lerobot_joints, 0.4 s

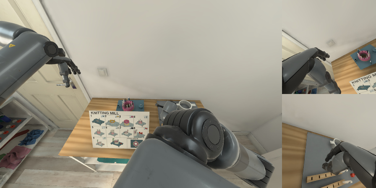R joints -54 24 19 124 0 -72 89, 149 -583 948, 1 1 -100, -8 -100 -1, 0, tips 24 35 124, 25 59 125, 6 44 75, -13 41 67. L joints 94 8 -53 64 68 -74 23, 603 -233 1331, 0 1 -100, -65 76 0, 96, tips 17 13 122, 29 -106 123, 6 -107 125, -18 -107 121. Torso joints 826. Base. Head -58 42. Camera 94 -71 1587, 39 -63 -67, -85 -53 0
{"right_j1.pos": -54.3, "right_j2.pos": 23.8, "right_j3.pos": 18.8, "right_j4.pos": 123.5, "right_j5.pos": -0.1, "right_j6.pos": -71.6, "right_j7.pos": 88.7, "right_grip.pos": 0, "right_thumb_x.pos": 24.5, "right_thumb_y.pos": 35.2, "right_thumb_z.pos": 123.9, "right_index_x.pos": 24.6, "right_index_y.pos": 59.2, "right_index_z.pos": 125.0, "right_middle_x.pos": 5.6, "right_middle_y.pos": 44.2, "right_middle_z.pos": 75.1, "right_ring_x.pos": -13.1, "right_ring_y.pos": 40.5, "right_ring_z.pos": 66.8, "left_j1.pos": 94.5, "left_j2.pos": 7.7, "left_j3.pos": -52.6, "left_j4.pos": 63.7, "left_j5.pos": 67.7, "left_j6.pos": -74.4, "left_j7.pos": 22.9, "left_grip.pos": 100, "left_thumb_x.pos": 16.9, "left_thumb_y.pos": 12.7, "left_thumb_z.pos": 122.0, "left_index_x.pos": 29.1, "left_index_y.pos": -106.0, "left_index_z.pos": 123.5, "left_middle_x.pos": 5.6, "left_middle_y.pos": -106.9, "left_middle_z.pos": 124.6, "left_ring_x.pos": -18.0, "left_ring_y.pos": -107.0, "left_ring_z.pos": 121.0, "t1.pos": 825.6, "forward.pos": 0.0, "left.pos": 0.0, "turn_left.pos": 0.0, "pan.pos": -58.0, "tilt.pos": 42.1}

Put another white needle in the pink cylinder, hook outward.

{"right_j1.pos": -53.6, "right_j2.pos": 12.1, "right_j3.pos": 26.5, "right_j4.pos": 119.6, "right_j5.pos": -1.2, "right_j6.pos": -86.2, "right_j7.pos": 105.4, "right_grip.pos": 1, "right_thumb_x.pos": 24.4, "right_thumb_y.pos": 35.2, "right_thumb_z.pos": 123.9, "right_index_x.pos": 24.4, "right_index_y.pos": 58.5, "right_index_z.pos": 124.5, "right_middle_x.pos": 5.6, "right_middle_y.pos": 44.3, "right_middle_z.pos": 75.1, "right_ring_x.pos": -13.1, "right_ring_y.pos": 40.5, "right_ring_z.pos": 66.0, "left_j1.pos": 94.4, "left_j2.pos": 7.7, "left_j3.pos": -52.6, "left_j4.pos": 63.7, "left_j5.pos": 67.6, "left_j6.pos": -74.3, "left_j7.pos": 23.0, "left_grip.pos": 100, "left_thumb_x.pos": 16.9, "left_thumb_y.pos": 12.7, "left_thumb_z.pos": 122.0, "left_index_x.pos": 29.1, "left_index_y.pos": -106.0, "left_index_z.pos": 123.5, "left_middle_x.pos": 5.6, "left_middle_y.pos": -106.9, "left_middle_z.pos": 124.6, "left_ring_x.pos": -18.0, "left_ring_y.pos": -107.0, "left_ring_z.pos": 121.0, "t1.pos": 826.2, "forward.pos": 0.1, "left.pos": 0.0, "turn_left.pos": 0.0, "pan.pos": -58.0, "tilt.pos": 42.1}
